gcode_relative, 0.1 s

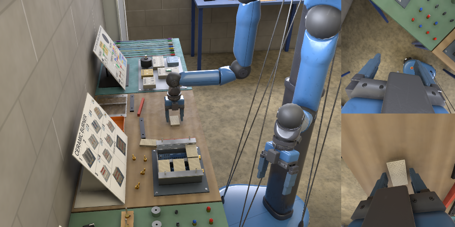R 379 -314 843, 0 0 -100, 96 -29 0, 62. L 349 416 1050, 23 18 -96, 18 -97 -14, 94. Base. Camera 932 1017 1841, -31 -77 -56, -92 38 -2

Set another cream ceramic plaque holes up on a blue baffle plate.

T1 G91 G1 X-0.1 Y0.0 Z-1.4
